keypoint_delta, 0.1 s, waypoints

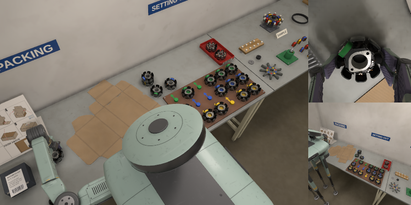R -534 1204 503, 0 100 0, 1 0 100, 82. Base. Camera 1225, 0 82 58, 100 0 0

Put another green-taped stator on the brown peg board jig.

R518473510500499511500499490 B500500500
